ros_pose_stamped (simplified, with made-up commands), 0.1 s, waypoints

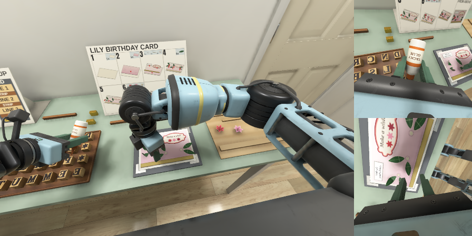R 415 29 59, -11 -5 -99, -88 -47 12, 36. L 487 261 109, 67 -33 -66, -43 -90 1, 33. Base. Head -10 49. Camera 199 -13 478, 64 -12 -76, -18 -98 0
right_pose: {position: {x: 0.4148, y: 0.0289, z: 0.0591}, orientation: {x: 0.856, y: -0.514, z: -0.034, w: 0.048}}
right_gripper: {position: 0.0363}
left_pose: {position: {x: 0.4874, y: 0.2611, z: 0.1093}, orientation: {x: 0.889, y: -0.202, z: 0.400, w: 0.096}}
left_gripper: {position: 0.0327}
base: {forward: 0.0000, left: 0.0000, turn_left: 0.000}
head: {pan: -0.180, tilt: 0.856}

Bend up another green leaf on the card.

right_pose: {position: {x: 0.4046, y: -0.0656, z: 0.0538}, orientation: {x: 0.782, y: -0.623, z: -0.013, w: 0.021}}
left_pose: {position: {x: 0.4872, y: 0.2605, z: 0.1097}, orientation: {x: 0.890, y: -0.203, z: 0.397, w: 0.096}}
left_gripper: {position: 0.0234}
base: {forward: -0.0002, left: 0.0005, turn_left: 0.000}
head: {pan: -0.178, tilt: 0.857}
